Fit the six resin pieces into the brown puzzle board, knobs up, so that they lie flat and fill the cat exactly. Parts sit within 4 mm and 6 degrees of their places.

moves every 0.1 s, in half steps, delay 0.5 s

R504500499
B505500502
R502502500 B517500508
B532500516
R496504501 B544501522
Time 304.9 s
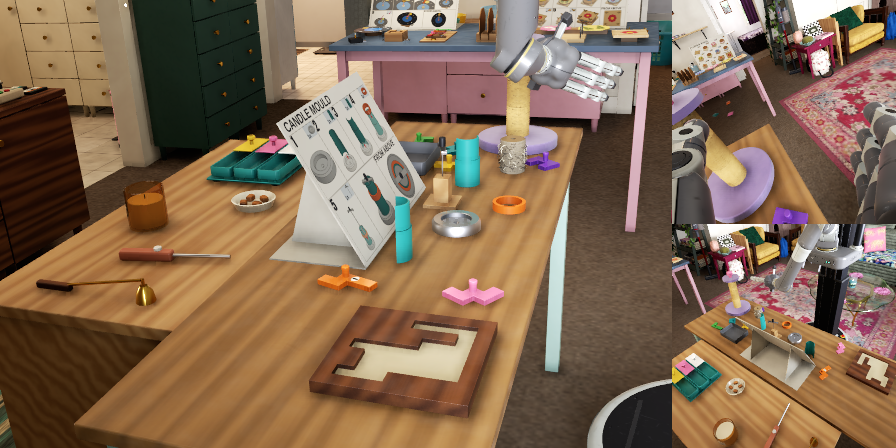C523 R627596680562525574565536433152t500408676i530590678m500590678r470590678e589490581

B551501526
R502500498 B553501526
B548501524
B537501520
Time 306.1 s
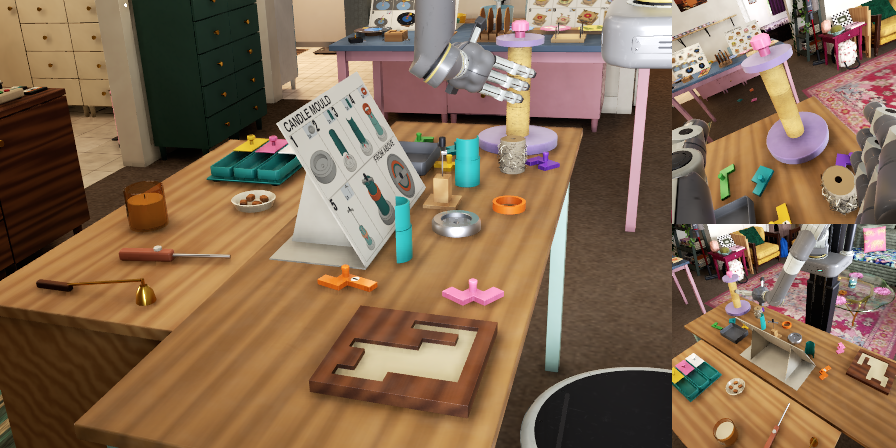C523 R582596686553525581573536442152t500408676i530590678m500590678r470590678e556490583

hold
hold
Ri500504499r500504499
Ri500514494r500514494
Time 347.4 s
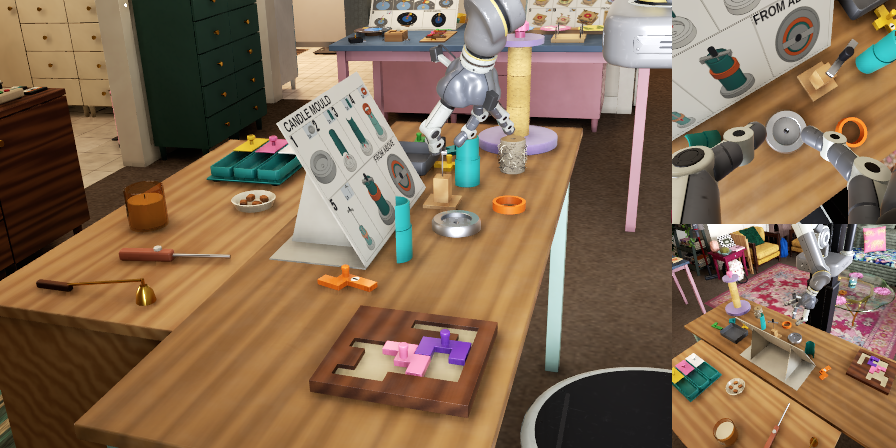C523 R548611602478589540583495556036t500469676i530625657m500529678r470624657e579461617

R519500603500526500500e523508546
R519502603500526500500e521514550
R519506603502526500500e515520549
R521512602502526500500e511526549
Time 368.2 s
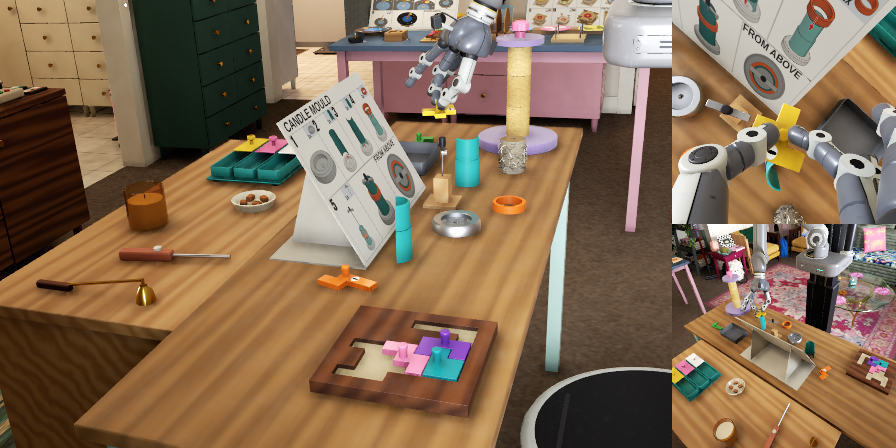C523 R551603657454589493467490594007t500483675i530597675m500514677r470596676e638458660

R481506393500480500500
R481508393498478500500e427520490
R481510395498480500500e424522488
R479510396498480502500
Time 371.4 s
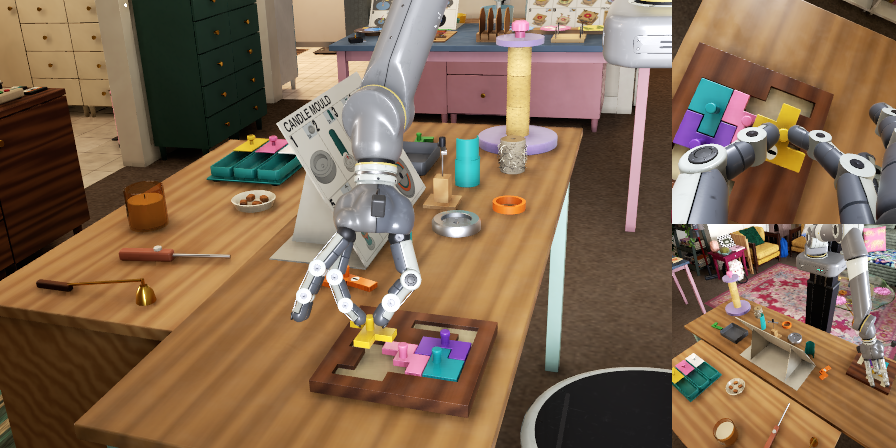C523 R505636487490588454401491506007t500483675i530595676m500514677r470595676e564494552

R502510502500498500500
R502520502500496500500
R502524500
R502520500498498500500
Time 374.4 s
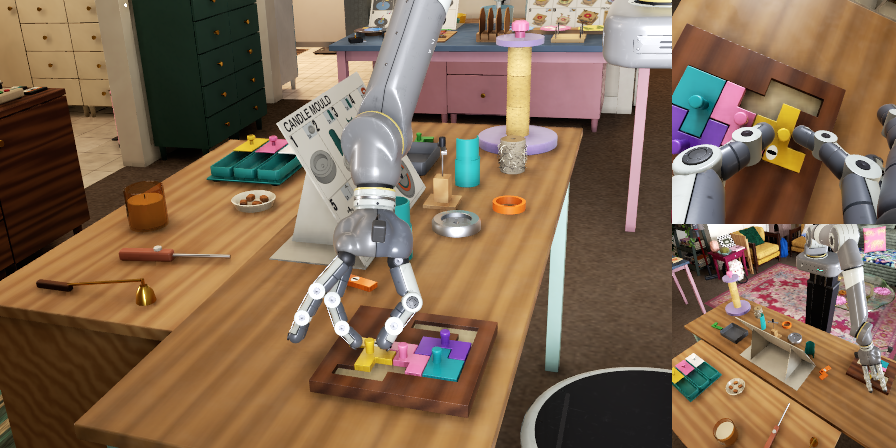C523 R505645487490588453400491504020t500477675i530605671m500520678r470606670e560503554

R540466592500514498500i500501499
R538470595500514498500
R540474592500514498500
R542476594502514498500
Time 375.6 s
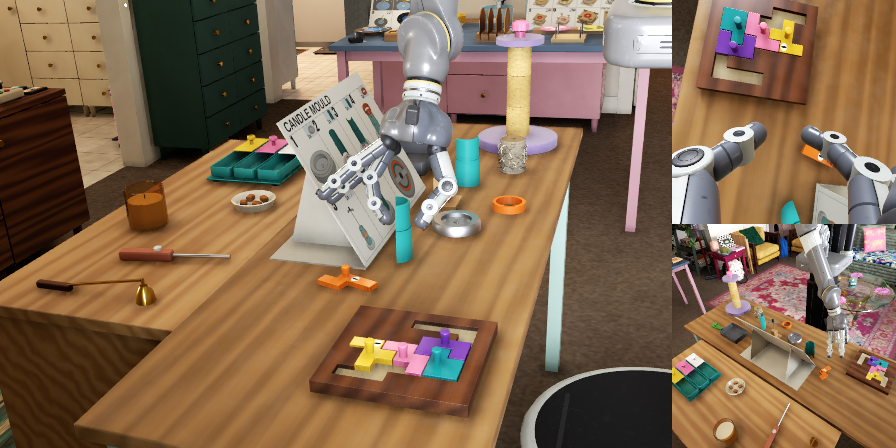C523 R522617535479589459405490528036t500470676i530624657m500528678r470625657e568472608

R536486597500516498500
R536486597500516498500
R534486597500516498500
R533488599500516500500
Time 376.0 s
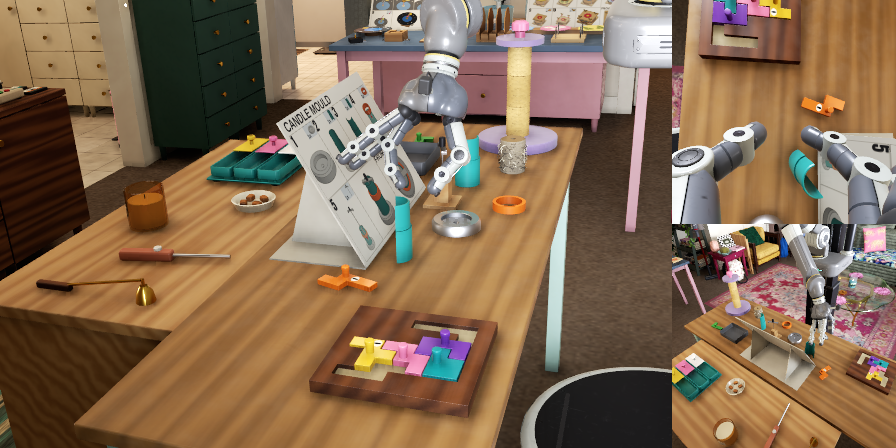C523 R529612554475589461408490538036t500470676i530624657m500528678r470625657e579467629

R533492599500516500500
R533494599500518500500
R529496600500518500500
R527496600500516500500
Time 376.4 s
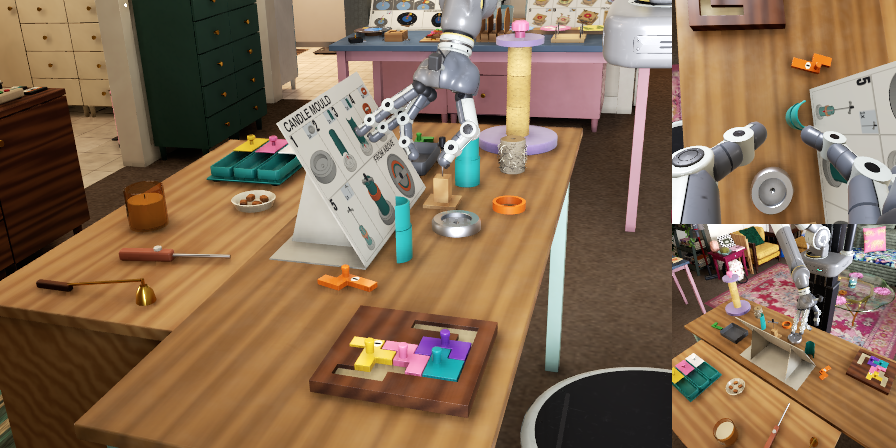C523 R537607579470589465414491550036t500470676i530624657m500528678r470625657e595462643

R523498602500516498500e519484490
R521498602500518498500e504486483
R517500601502518498500
R515500603502516498500
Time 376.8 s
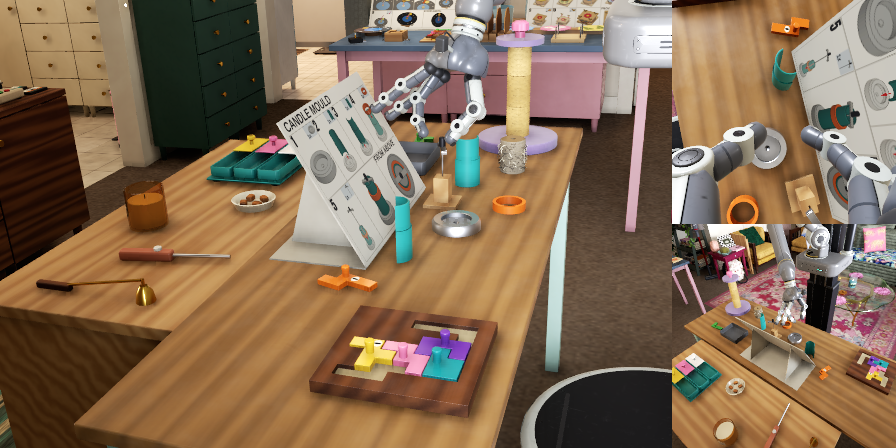C523 R544604601466589469421491561036t500470676i530624657m500528678r470625657e612457651

R511502601502516498500
R509504602502516498500
R507506602504514498500
R505506602504514496500
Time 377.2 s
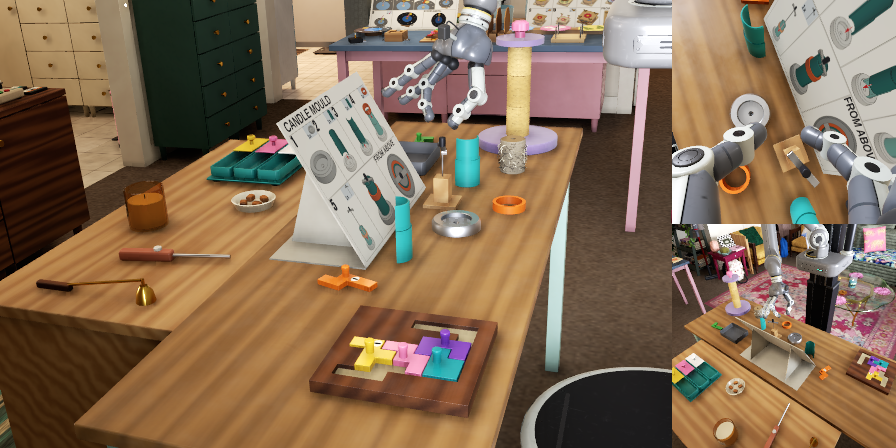C523 R548603624463589473430492571036t500470676i530624657m500528678r470625657e623454652

R501508602504514496500
R499512603504514496500
R501516602504514496500
R501518600504514498500
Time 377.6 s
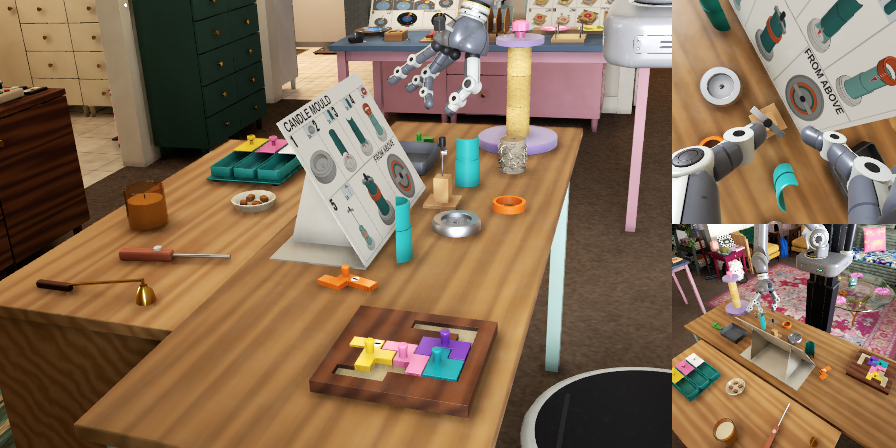C523 R550603645461589478438492578036t500470676i530624657m500528678r470625657e624452651

R501520600504514498500
R501524600504512496500
R500528599504510496500
R500532599504510496500
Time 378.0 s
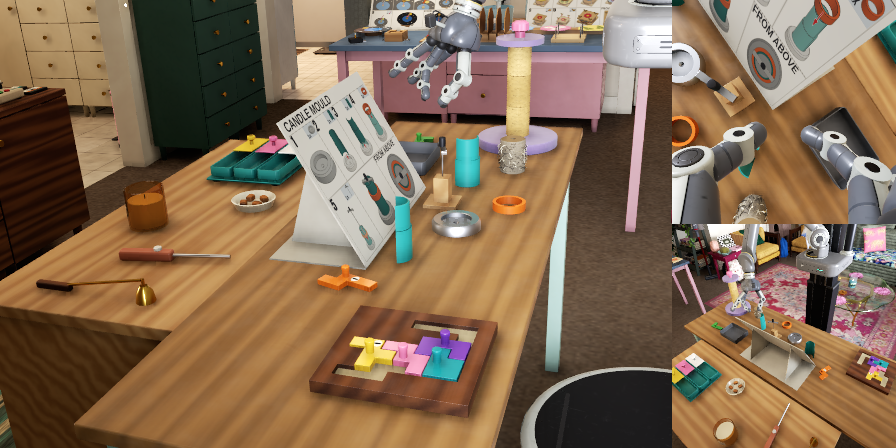C523 R550605672462591485448492585036t500470676i530624657m500528678r470625657e620455653

R500534597504510496500
R500536597504510498500
R500538595504510498500
R502540594504510498500
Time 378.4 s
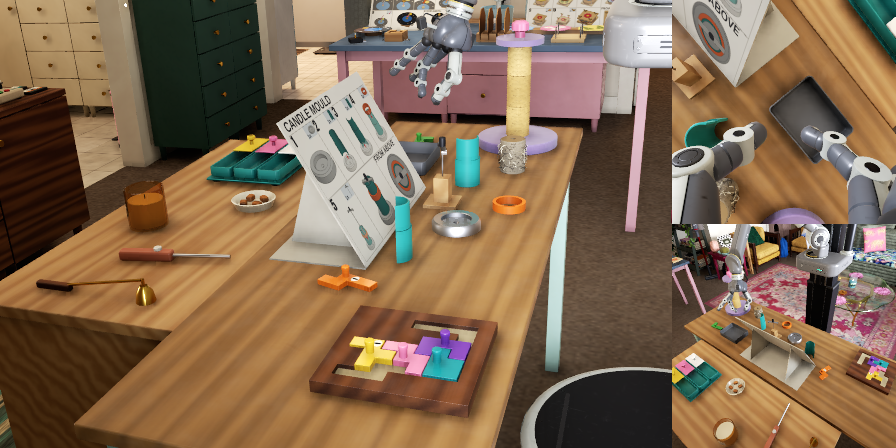C523 R550609695463592490456493589036t500470676i530624657m500528678r470625657e615463659

R500544595504510496500
R502546592502508496500
R501550582502508498500
R502550572504508500500
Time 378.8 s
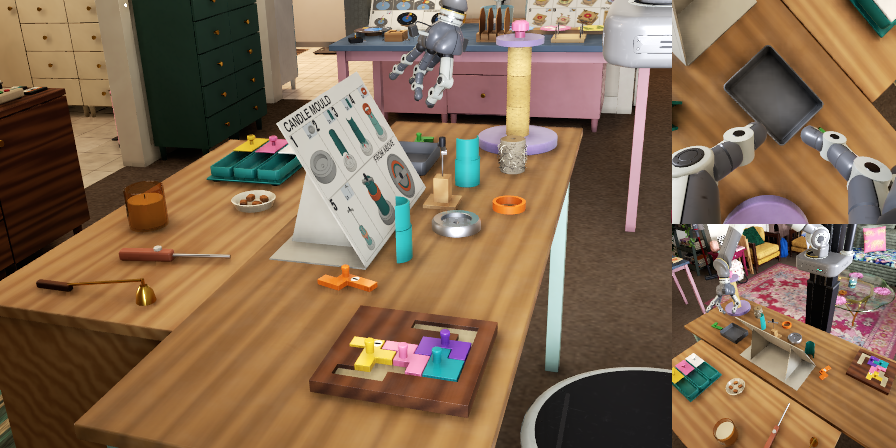C523 R549616717466594493462493592036t500470676i530624657m500528678r470625657e610475666

R501544548504506500500
R502534522
R503520506
hold
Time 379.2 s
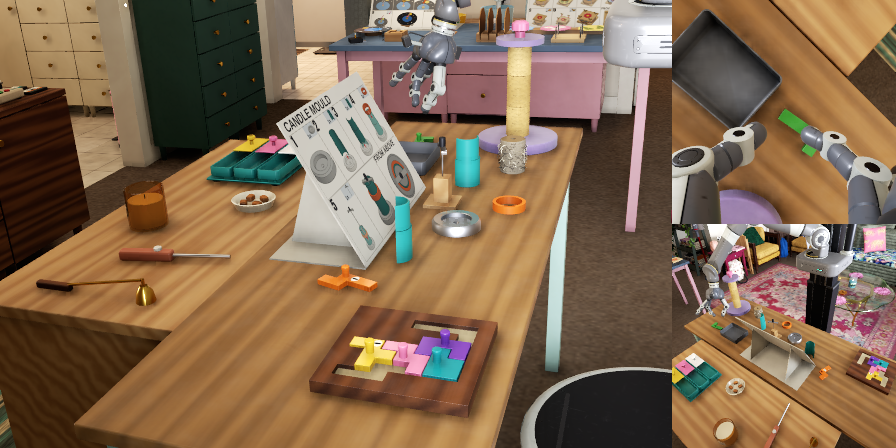C523 R549626739469595496468494595036t500470676i530624657m500528678r470625657e605494673

hold
hold
hold
hold
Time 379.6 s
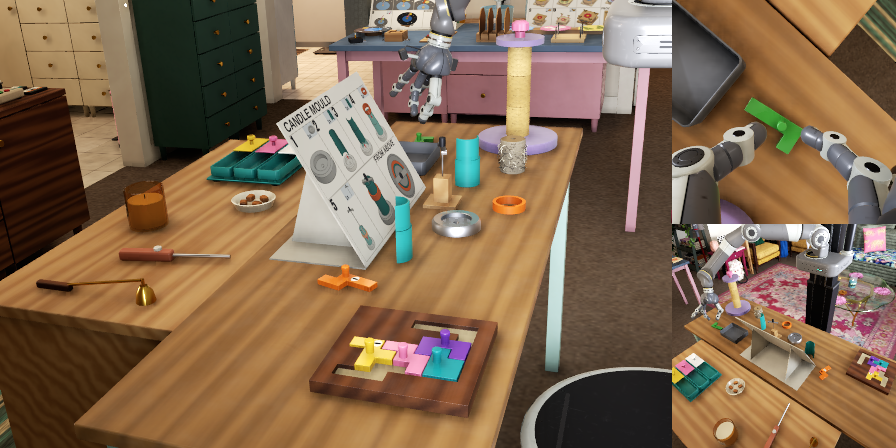C523 R549636750470595497472494596036t500470676i530624657m500528678r470625657e603510677

hold
hold
R504514498t500501500m500498500
R504530496t500504499i500497503m500493498r500498502
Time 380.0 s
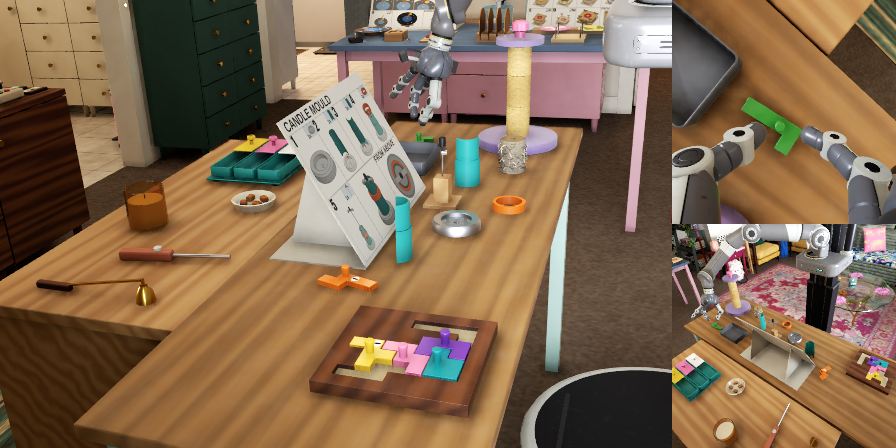C523 R549636750470595498472493596036t500470676i530624657m500528678r470625657e603510677

R504542496t500504500i500501500m500495500r500500499
R504542498t500504500
R504534498t500503501i500501499m500498501r500501499
R504522498t500504501m500496501
R504512498t500504500m500496500
Rt500505500m500495500
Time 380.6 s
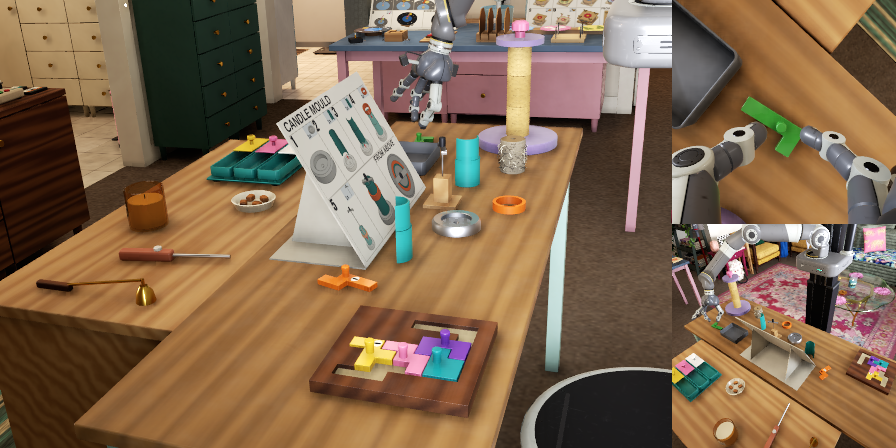C523 R549640750470595498472493596033t500470675i530624657m500526678r470624657e603513678

Rt500505500m500495500
Rt500505500m500495500
Rt500505500m500495500
Rt500505500m500495500
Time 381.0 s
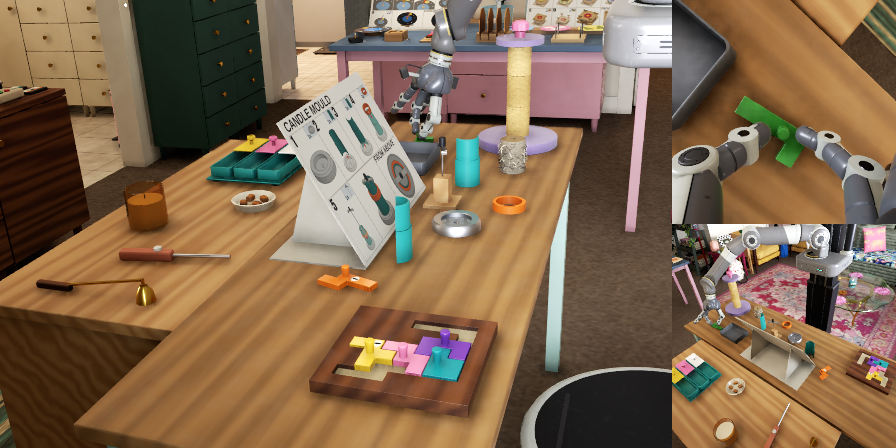C523 R549647750470595498472493596024t500475676i530623659m500522678r470622660e603519679

Rt500502499m500496498
Rt500506497i500499500m500489495r500499501
R502496498t500511495i500496504m500482491r500495504
R502480498t500513494i500493506m500480491r500492507
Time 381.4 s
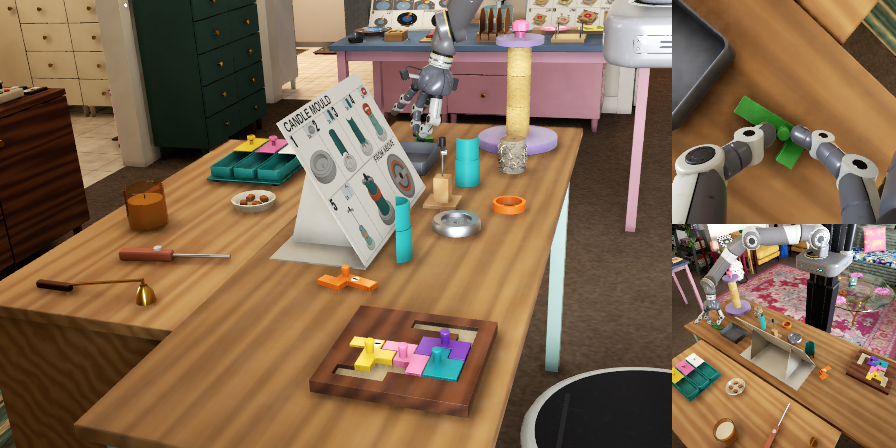C523 R549647750470595498472493596014t500479676i530622659m500517678r470623659e604520679

R503458494i500493505r500491507
R504434481500502500500i500493505r500492506
R502418466500504502500t500512495i500493505r500492505
R500414448500506502500i500492505r500494504
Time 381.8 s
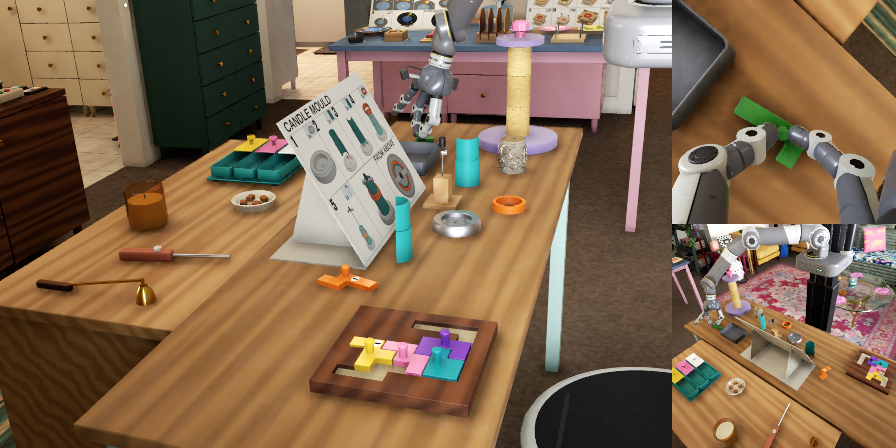C523 R549647750470595498472493596008t500482676i530620661m500514678r470622660e604520679

R501420432498508502500r500494504
R500428420498510502500r500493504
R499436414498510502500i500496502r500496502
R498442410496512502500i500496502r500498501
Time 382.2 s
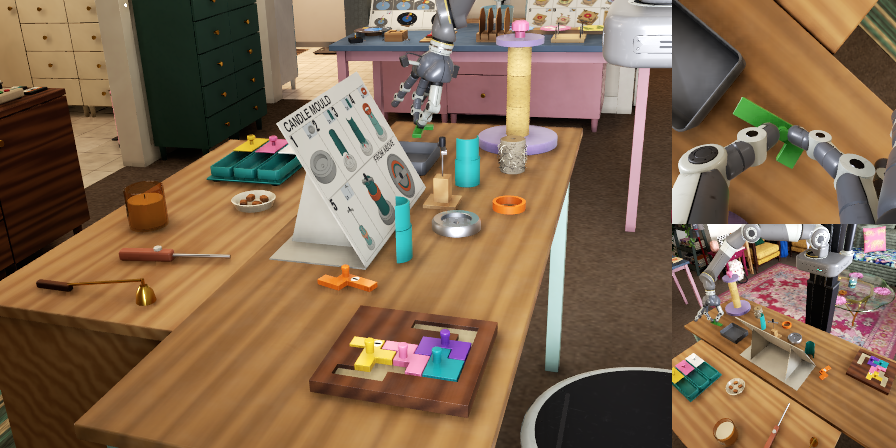C523 R549636748470595499473492596007t500483675i530612668m500513677r470612668e604510677

R500446407496512504500i500496502r500497501
R500452405498512504500i500496502
R500458401498514502500
R497466400498514502500i500497501r500496502
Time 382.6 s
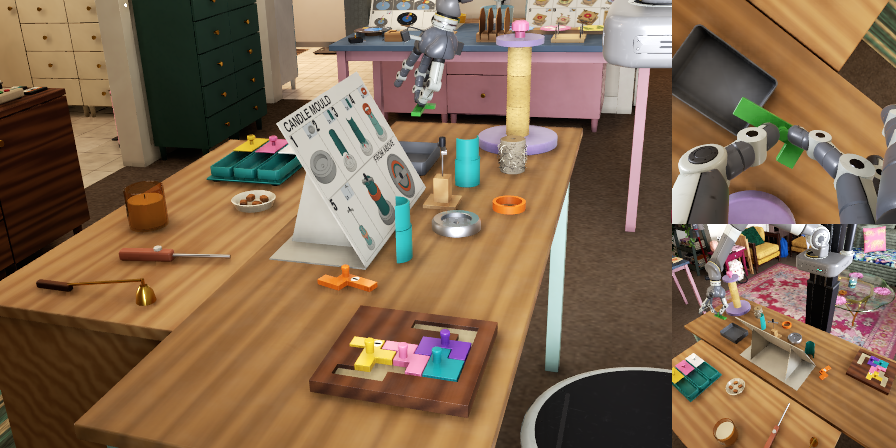C523 R548619732468595502480491598007t500483675i530604672m500513677r470603673e605485670

R495474398498514502500
R499480396498516502500i500497501r500496502
R499486394498518502500
R499492392498518502500
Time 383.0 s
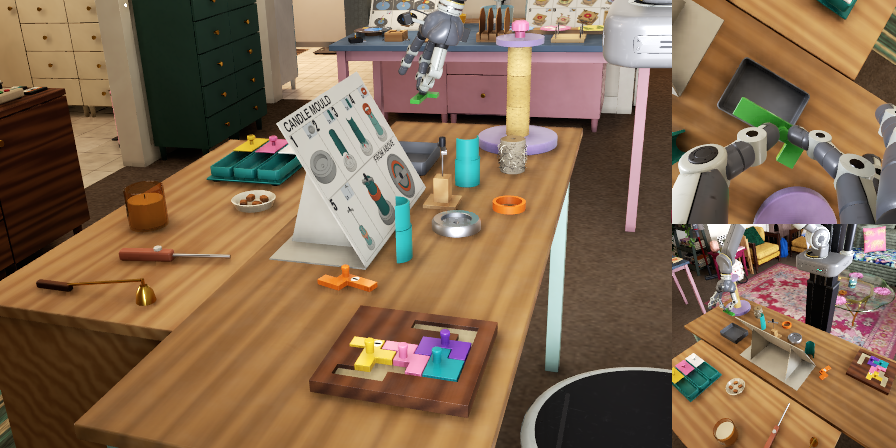C523 R548607712465594505490491599007t500483675i530600674m500513677r470600674e609466658

R499498392498518500500
R501506391498518500500
R498510390498518500500
R499510394500520502500
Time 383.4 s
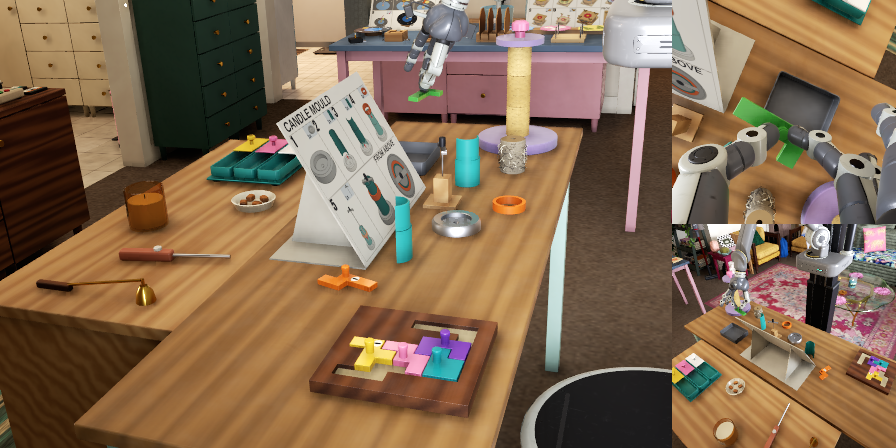C523 R547601689464593509503491600007t500483675i530596676m500513677r470596676e612453646

R497510392500518502500e476512505
R497512392498518502500e462516498
R497510392500520504500
R495510392500520504500
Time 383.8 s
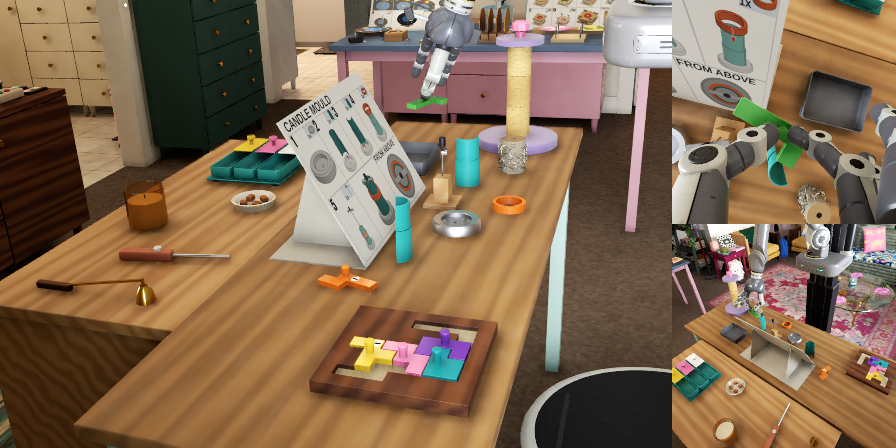C523 R546600665466593514518492598007t500483675i530596676m500513677r470595676e614448639

R495512392500520504500
R493512394500522504500
R493512392502522504500e420530462
R491512392503522506500e417536455
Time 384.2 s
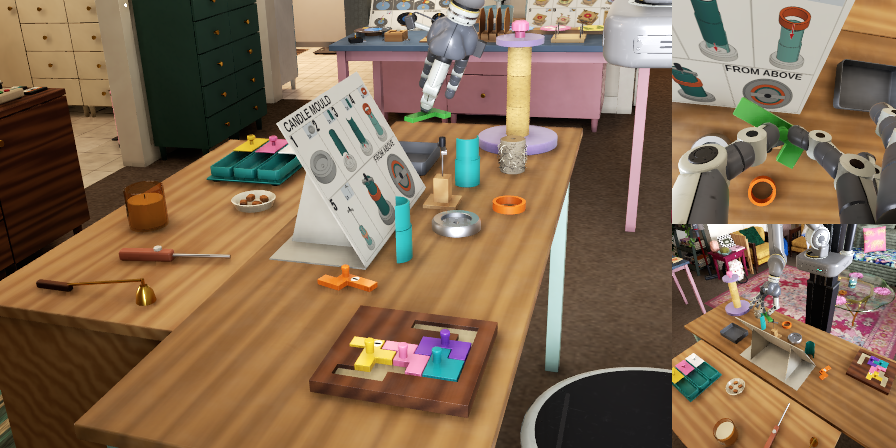C523 R544602642467592519532492594007t500483675i530596676m500513677r470595676e613448638

R491512392503522506500e417538442
R491514392502522504500e423540436
R491516392502522502500e428542431
R493518394502522502500e434544429
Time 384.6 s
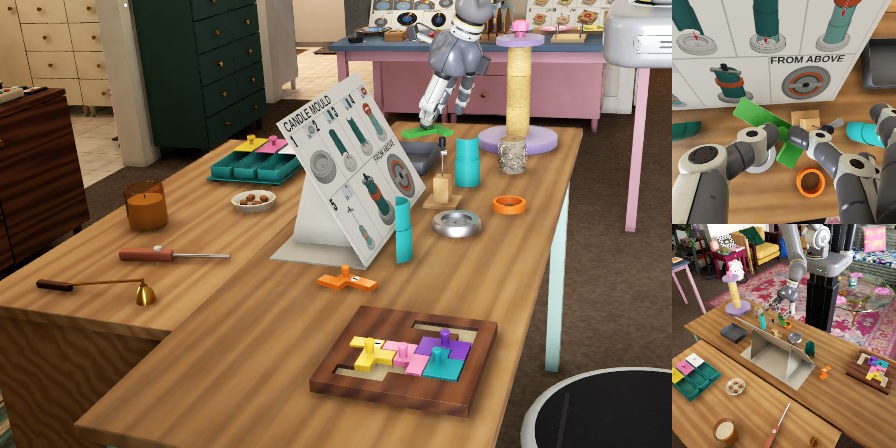C523 R542604619468591526548492588007t500483675i530596676m500513677r470595676e600450631

R493520394500522502500e440548430
R495522394500522500500e445550433
R495522396498522498500e451552437
R495524396498522498500e457552438
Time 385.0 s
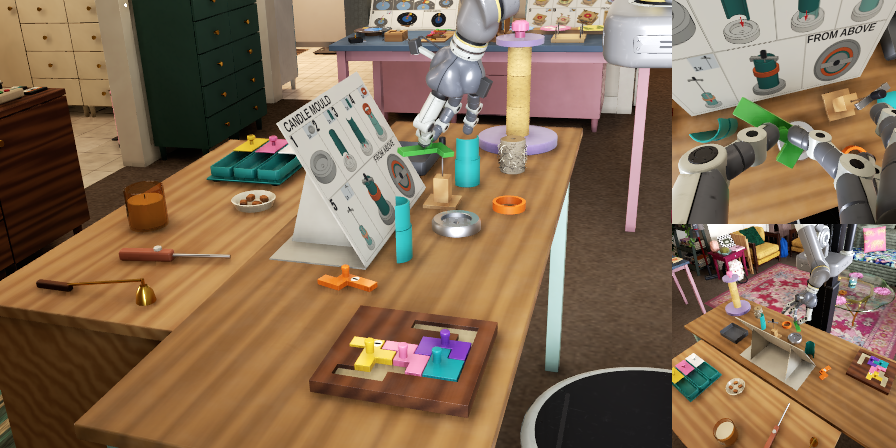C523 R539606595470589533563492578007t500483675i530596676m500513677r470595676e584456617

R495526396496522498500e462556442
R497528396494522497500e466558447
R497528398494522497500e470558447
R499528400494522497500e474558448
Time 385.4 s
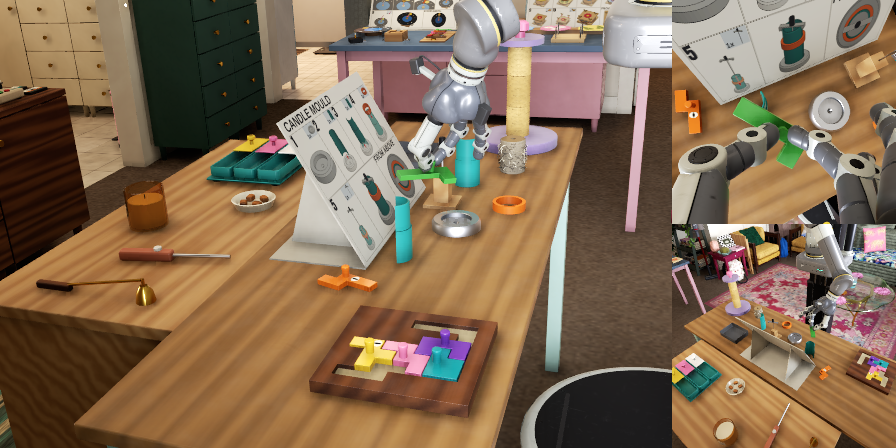C523 R538610572476589539575492565007t500483675i530596676m500513677r470595676e571465599

R499530400492522497500e477560452
R499532400490522499500e481562454
R499532400490522499500e485562453
R500532401490522499500e487564453
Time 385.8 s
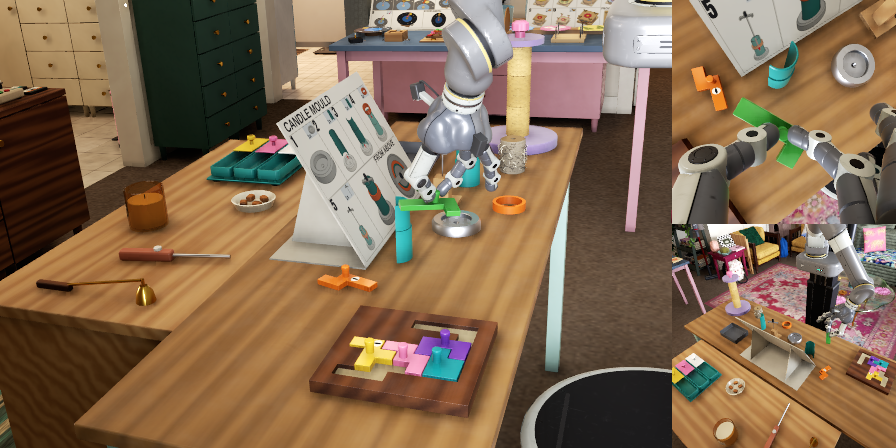C523 R537616549485591540586492551007t500483675i530596676m500513677r470595676e564475583

R498534404492520499500e489568455
R498538410492518499500
R500540422492518499500
R500536446492512501500
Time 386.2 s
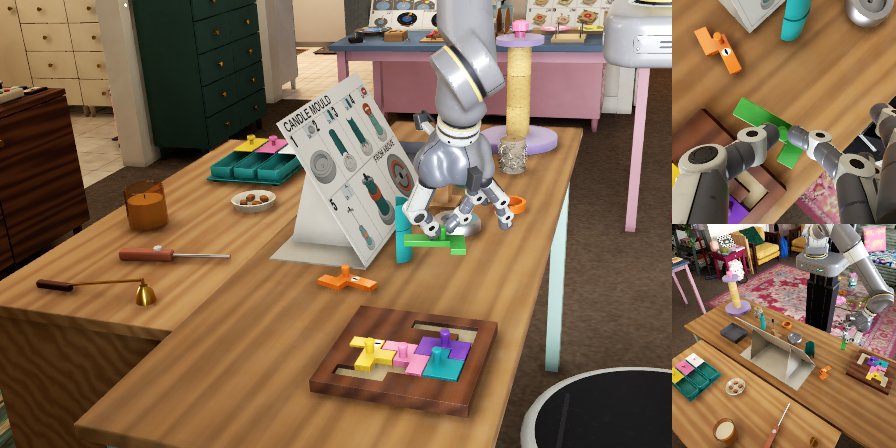C523 R536623526494593537593492535007t500483675i530596676m500513677r470595676e560487569

R501530472494506503500
R503518490
hold
hold
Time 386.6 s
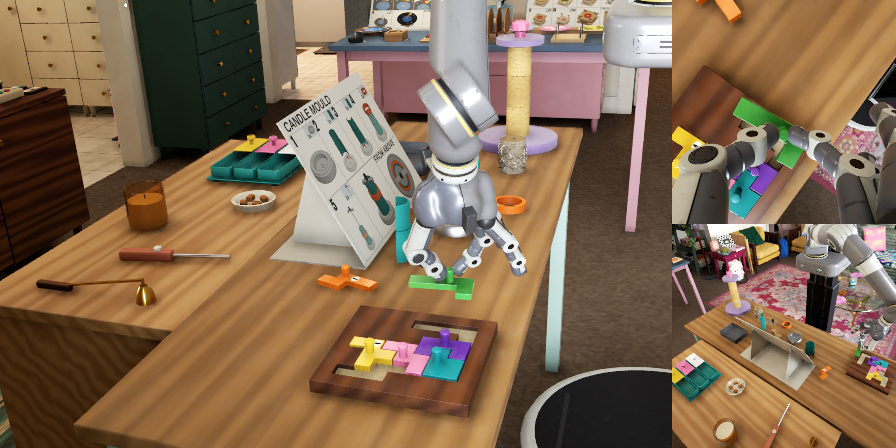C523 R536631505501595532598492521007t500483675i530596676m500513677r470595676e560501556

hold
hold
hold
R500500502
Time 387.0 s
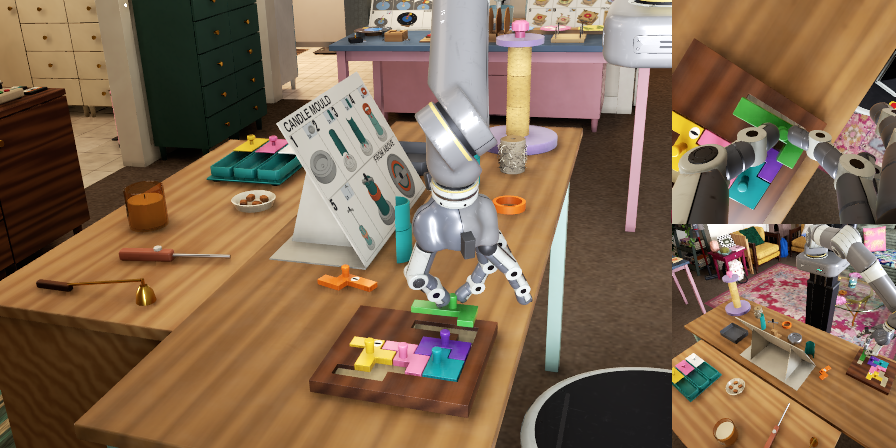C523 R536636499502596529598493516007t500483675i530596676m500513677r470595676e560508551

hold
hold
hold
R504512500502504500500
R504522500502506498500
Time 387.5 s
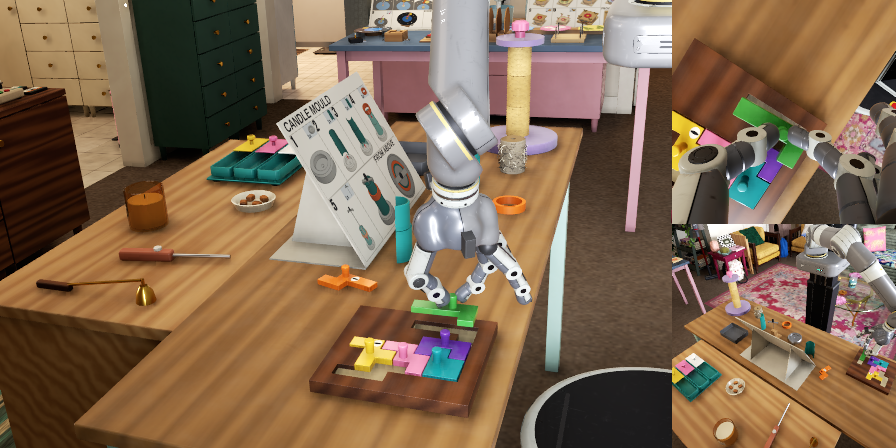C523 R536636499502596529598493516007t500483675i530596676m500513677r470595676e560507551

R504526500502506498500
R502522500
R504516500
R504510500
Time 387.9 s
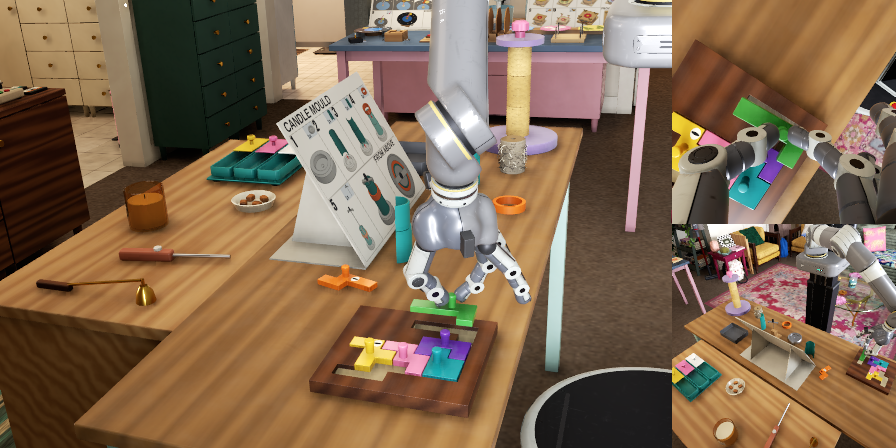C523 R536636499502596529598493516007t500483675i530596676m500513677r470595676e560507552

R502506500
R502508500
R502510500
R502512500
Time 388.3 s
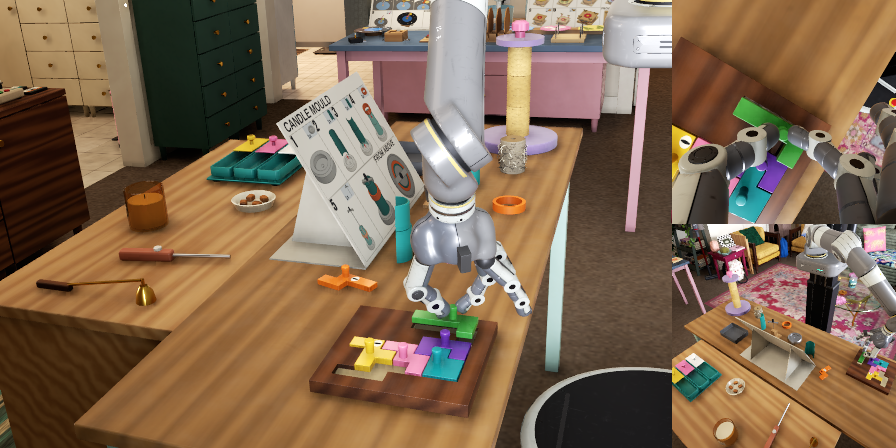C523 R536641499505595530599491512007t500483675i530596676m500513677r470595676e560512550

R502510500
R504508500
R504506500
hold
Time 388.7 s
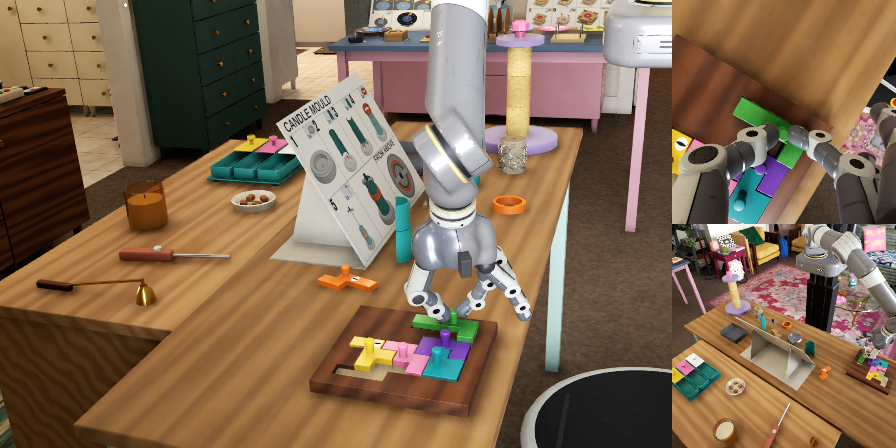C523 R536643499504595530599491512007t500483675i530596676m500513677r470595676e560513549

hold
Rt500506498m500490497
Rt500501500m500499500
Rt500498500m500501500
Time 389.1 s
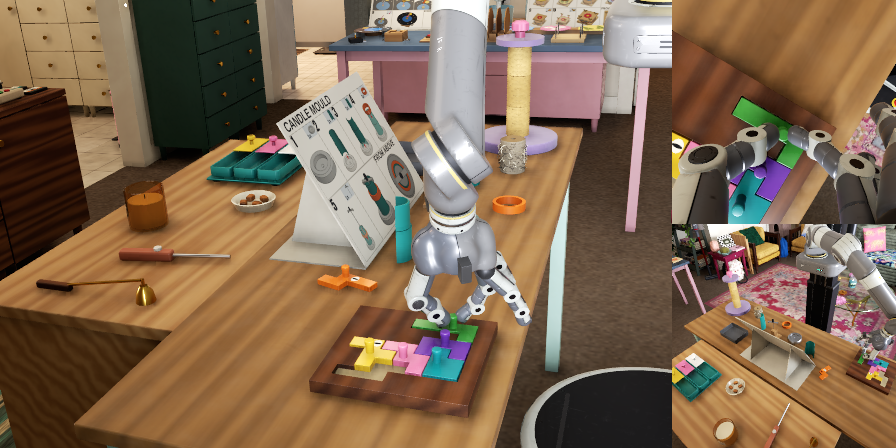C523 R536645499504595530599491512007t500483675i530596676m500513677r470595676e560515549

Rt500497500m500502500
Rt500496499m500503499
Rt500497500m500503500
Rm500503500
Ri500513493m500503500r500513493
R502490500t500496500i500519489m500506500r500517491
R502470500i500520488r500517490
R493460513504500500500t500492500i500516488m500508500r500514490
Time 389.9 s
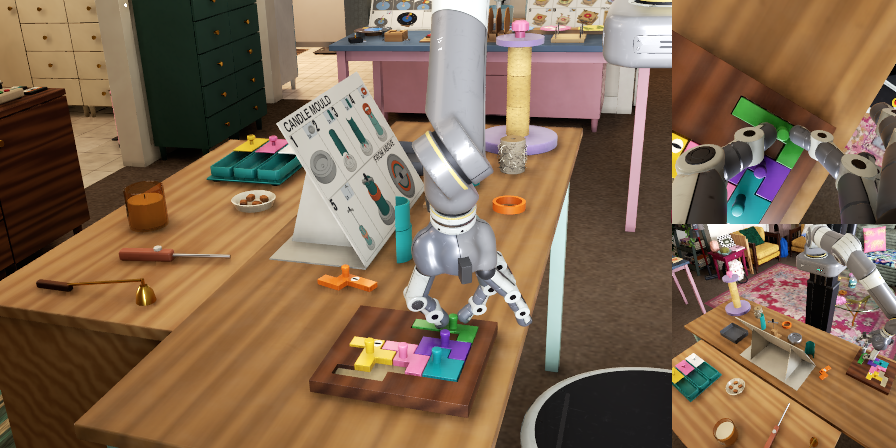C523 R536645499504595530599492512013t500480675i530596676m500516678r470595676e560515549

R475460533510500501500i500511492r500510492
R462470554514502501500i500507494r500510492
R449478572514502501500
R442484583512500501500
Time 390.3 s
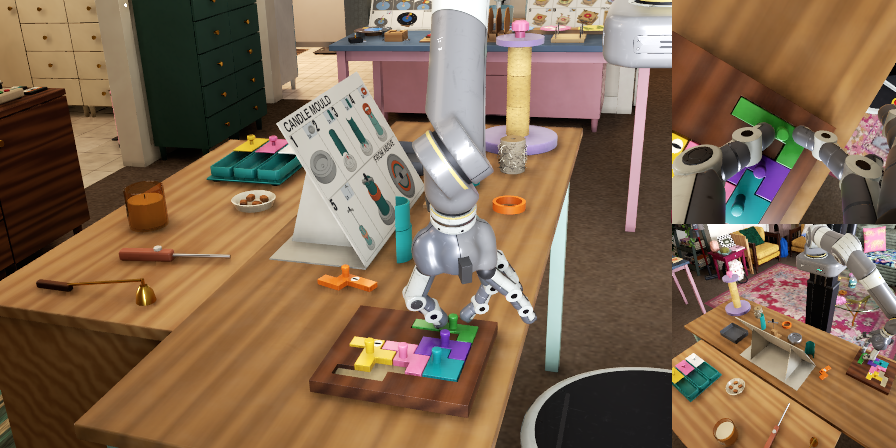C523 R536645499504595530599491512018t500478675i530602673m500519678r470602673e560514549

R441488585510500501500i500501499r500501499e479512546
R440492583508502501500
R440496583508502501500
R440498583506500501500r500502498
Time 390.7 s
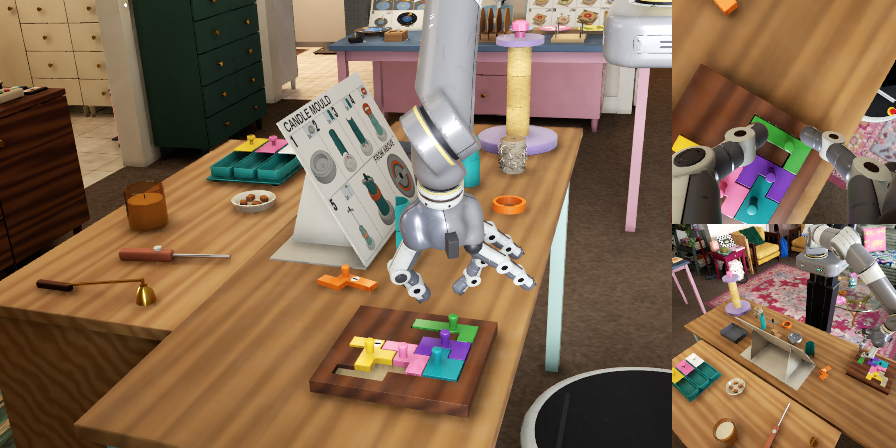C523 R531636506504593536599491511034t500471675i530623658m500528678r470621660e560509552

R442500583
R442500581498500500500
R446504576494498501500
R460512561494498501500
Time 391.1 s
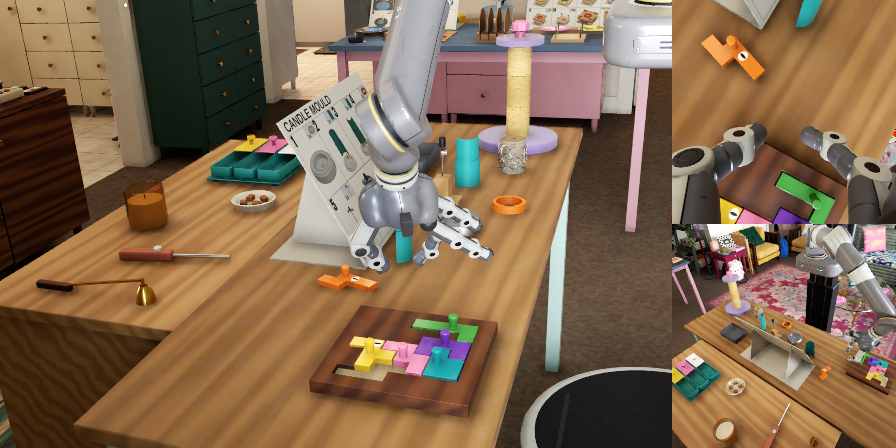C523 R517633525504590543599491510035t500470675i530624657m500528678r470623658e556508561

R478522535
R491524513498500502500
R498512504
hold
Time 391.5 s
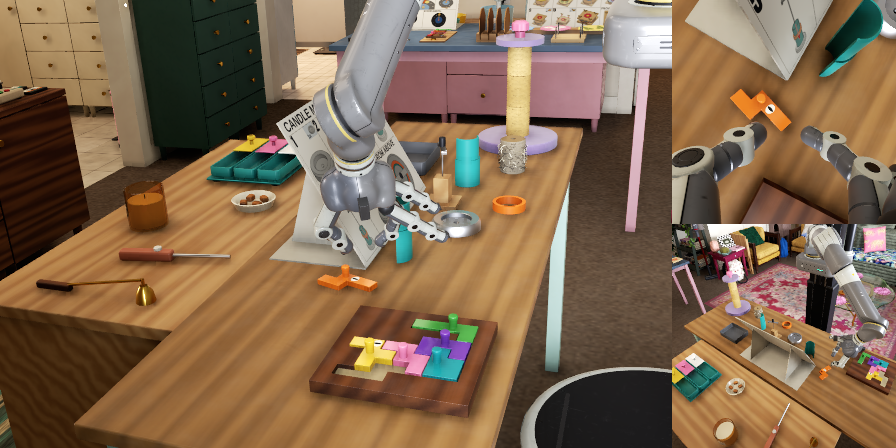C523 R503632543504590544599490510035t500470675i530624657m500528678r470623659e553508571

hold
hold
R504516498m500499500r500502498
R504532500500498500500t500503500i500498502m500495499r500500499
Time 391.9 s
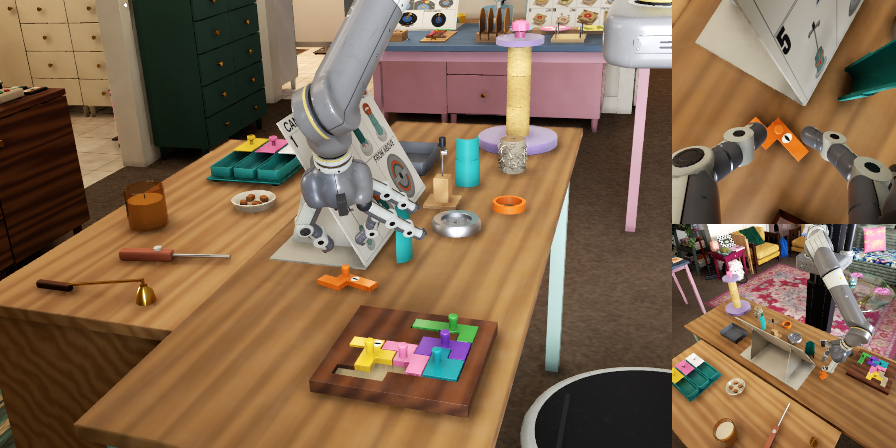C523 R497636552504591541599491511035t500470675i530624657m500528678r470623659e552511578

R506542499t500502500i500501500m500498500r500502498
R504542498500498502500t500504500m500496500
R504536498t500504501m500497501e496546498
R504524500500498500500m500496501e496540502
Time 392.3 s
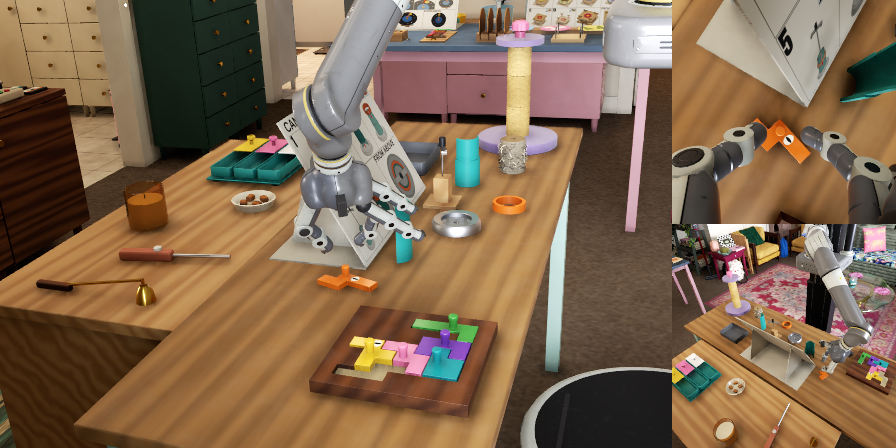C523 R497636552503591541599491511035t500470675i530624657m500528678r470623659e552511578

R504512502t500504500m500496500e498528502
Rt500505500i500501499m500495500e499520506
Rt500505500m500495500
Rt500505500i500501499m500495500
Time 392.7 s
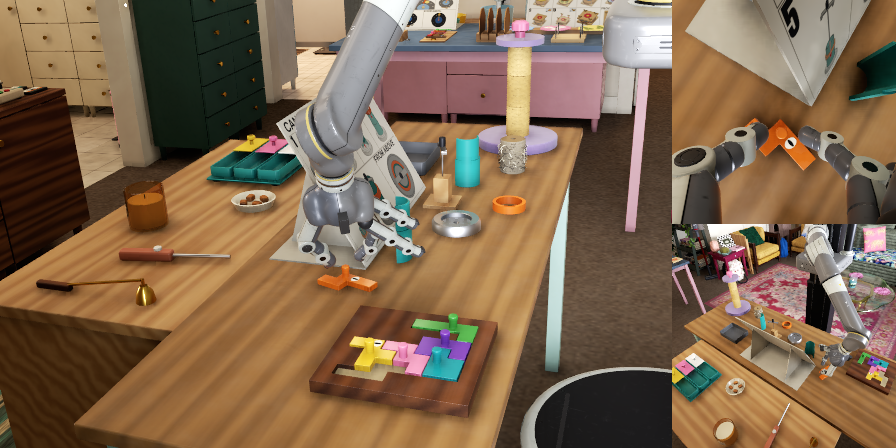C523 R497645552503591542599491512030t500472675i530625657m500525677r470621661e551517576

Rt500505500m500495500
Rt500505500m500495500
Rt500502500m500495500
Rt500504498i500501499m500493497r500502498
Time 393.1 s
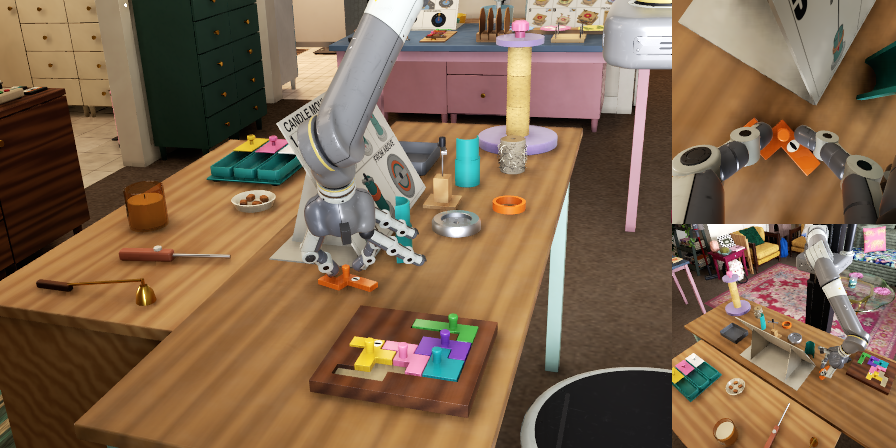C523 R497648552503591542599491513021t500477676i530624658m500520678r470622660e551520576

R502498500t500509496i500497502m500486493r500498501
R502480498t500513494i500493506m500480490r500494505
R502462496500496500500i500492507r500493506
R503456486500484502500t500513495i500493505r500494504
